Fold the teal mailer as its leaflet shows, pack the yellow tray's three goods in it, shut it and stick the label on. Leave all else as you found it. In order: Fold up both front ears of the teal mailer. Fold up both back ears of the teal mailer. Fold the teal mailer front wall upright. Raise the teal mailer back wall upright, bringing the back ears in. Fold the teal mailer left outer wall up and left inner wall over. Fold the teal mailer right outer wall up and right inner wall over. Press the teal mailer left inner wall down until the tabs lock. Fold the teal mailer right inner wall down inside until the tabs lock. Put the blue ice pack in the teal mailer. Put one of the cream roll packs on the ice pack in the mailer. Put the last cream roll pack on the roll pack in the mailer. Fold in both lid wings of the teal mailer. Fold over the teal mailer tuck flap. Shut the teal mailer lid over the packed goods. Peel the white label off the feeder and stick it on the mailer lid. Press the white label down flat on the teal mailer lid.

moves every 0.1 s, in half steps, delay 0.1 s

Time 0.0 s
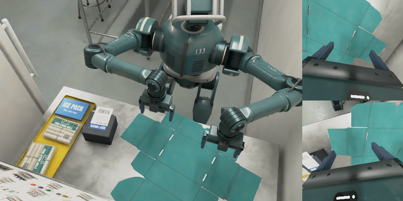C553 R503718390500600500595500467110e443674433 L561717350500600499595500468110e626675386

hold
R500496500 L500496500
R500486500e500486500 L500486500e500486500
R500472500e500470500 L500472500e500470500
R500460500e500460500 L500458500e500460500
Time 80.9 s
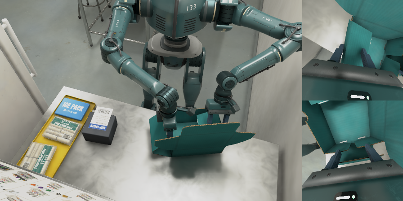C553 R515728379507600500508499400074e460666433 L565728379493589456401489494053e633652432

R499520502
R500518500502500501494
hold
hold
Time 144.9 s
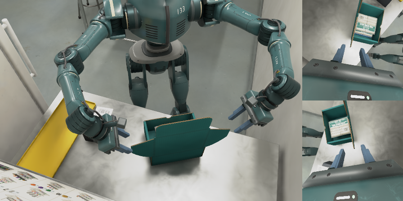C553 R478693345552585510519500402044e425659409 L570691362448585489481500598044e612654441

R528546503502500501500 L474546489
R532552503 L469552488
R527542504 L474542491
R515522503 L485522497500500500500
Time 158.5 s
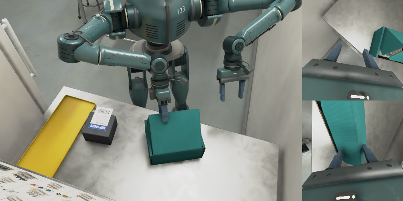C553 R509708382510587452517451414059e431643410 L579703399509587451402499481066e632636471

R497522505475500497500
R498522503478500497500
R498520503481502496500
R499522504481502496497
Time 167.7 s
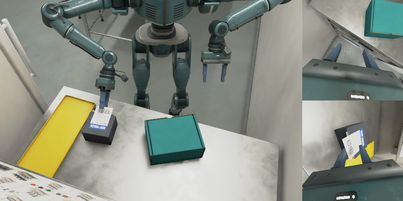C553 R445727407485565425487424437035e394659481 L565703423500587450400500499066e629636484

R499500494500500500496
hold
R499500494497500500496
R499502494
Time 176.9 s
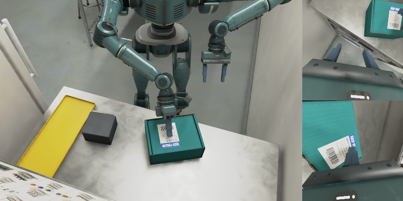C553 R516722364509576435511434425000e457661448 L565703423500587450400500499066e629636484

R504530481
R500524497
R499510502
R498496513
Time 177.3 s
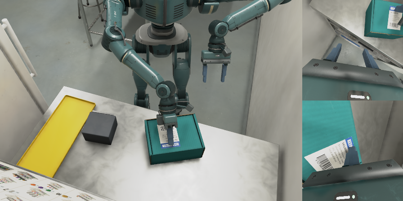C553 R516726361509576436511435424000e461665448 L565703423500587450400500499066e629636484

R495484528
R493480541
R494488547
R496508534
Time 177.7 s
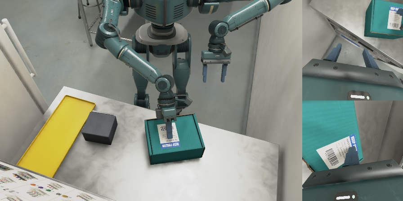C553 R515723369509576436511435424000e453660448 L565703423500587450400500499066e629637484

R497526510
R499526502
hold
R499496512
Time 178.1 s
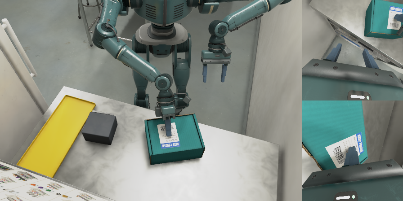C553 R515726371509576436511435425000e452661448 L565703423500587450400500499066e629636484

R496484527e483474503
R494480540
R494488547
R494510535
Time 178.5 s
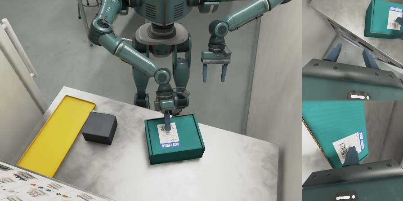C553 R514724379509576436511436424000e447656449 L565703423500587450400500499066e629636484

R498526513
R500526500
hold
hold
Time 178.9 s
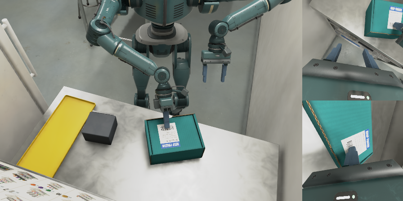C553 R513727381509576436511435424000e447658449 L565703423500587450400500499066e629636484

hold
R501476498
R499448504501498498540
R494430533500498500540
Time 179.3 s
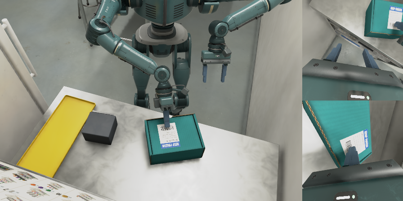C553 R513722381509577436511436424000e446655449 L565703423500587450400500499066e629636483

R491430565500500500540
R489432578500502500540
R488440572500500500540e468448521
R492462546500500500539e481464516
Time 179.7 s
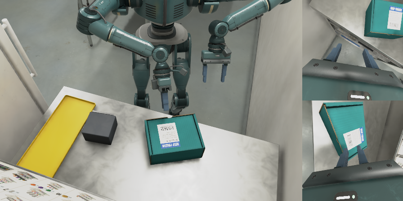C553 R511707396510576436511435425036e437643453 L565703423500587450400500499066e629636484

R497488515e497488505
hold
R501500498
hold
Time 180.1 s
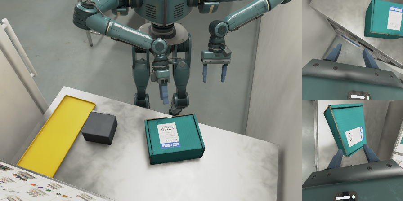C553 R511705398509576436511435424066e437642454 L565703423500587450400500499066e629636484

hold
hold
hold
hold
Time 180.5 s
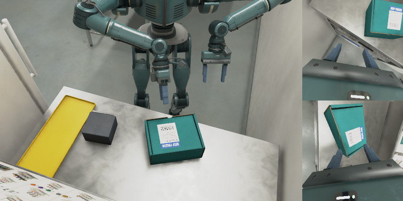C553 R511705398509576436511436424066e437642454 L565703423500587450400500499066e629636484

hold
hold
hold
hold
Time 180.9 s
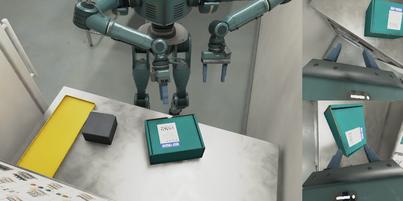C553 R511705398509576436511435424066e437642454 L565703423500587450400500499066e629636484

hold
hold
hold
hold
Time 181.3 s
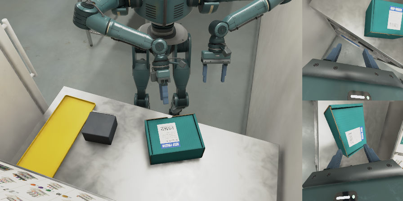C553 R511705398509576436511435424066e437642454 L565703423500587450400500499066e629636484

done
